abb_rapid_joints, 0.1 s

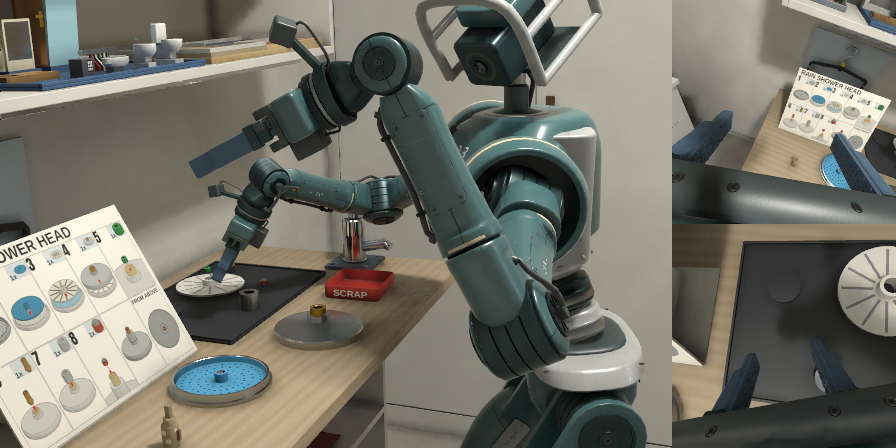R joints 53 40 -47 103 -137 90 46, 563 -219 103, 49 0 -87, -3 -100 -1, 58. L joints 24 76 37 115 -92 89 13, 402 436 446, 88 -17 -44, -17 -98 3, 110. Torso joints 370. Base. Camera 201 1369 606, 8 -96 -25, -100 -7 -4
T_ROB_R: MoveAbsJ [53.0,39.7,-47.4,102.6,-136.6,89.9,45.6], vmax, fine, tool0;
T_ROB_R: g_MoveTo 57.8;
T_ROB_L: MoveAbsJ [24.0,75.5,37.1,114.7,-92.2,89.0,12.6], vmax, fine, tool0;
T_ROB_L: g_MoveTo 110.0;
Set_torso [370.2];
Set_base [0.0,0.0,0.0];

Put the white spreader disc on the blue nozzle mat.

T_ROB_R: MoveAbsJ [52.9,42.2,-45.5,98.7,-138.5,91.1,50.6], vmax, fine, tool0;
Set_base [-0.1,-0.1,0.0];
